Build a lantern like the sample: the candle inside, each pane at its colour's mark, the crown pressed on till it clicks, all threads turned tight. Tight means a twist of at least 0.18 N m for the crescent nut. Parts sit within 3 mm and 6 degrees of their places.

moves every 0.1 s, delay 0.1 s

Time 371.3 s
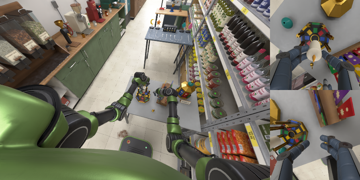C557 R556705362498598519578513439027t500477645i512521647m488521647e560654254 L524702387500600500586500552028t500523644i512477645m488477645e471645300

hold
L500503500500500501500
L500508499
L500519499499500502500
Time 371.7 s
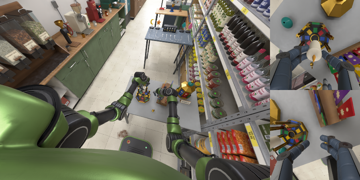C557 R556705362498598519578513439027t500477645i512521647m488521647e560654254 L524703387500600500586500552028t500523644i512477645m488477645e471644300

L500529499499500502500
L500540500499500502500
L500547500
L500547499
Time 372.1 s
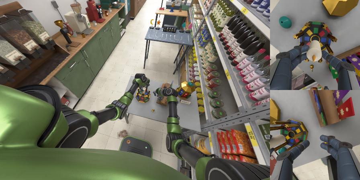C557 R556705362498598519578513439027t500477645i512521647m488521647e560654254 L524712387498600498586503552028t500523644i512477645m488477645e473642302

L499543499
L499534498
L499525499
L499517498
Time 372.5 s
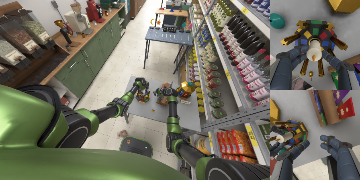C557 R556705362498598519578513439027t500477645i512521647m488521647e560654254 L524725387497600498586503552028t500523644i512477645m488477645e474640306

L499511499
hold
hold
hold
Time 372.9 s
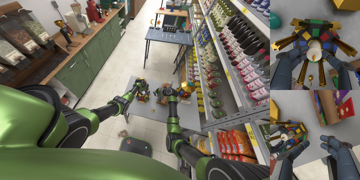C557 R556705362498598519578513439027t500477645i512521647m488521647e560654254 L524729387497600498586503552028t500523644i512477645m488477645e475639307

hold
R509505504497495500500 L500500499t500482494i500517494m500518493
R519512509494490500500 L500501499t500494498i500506498m500506498
R532522517490484499500 Lt500501500i500499500m500499500
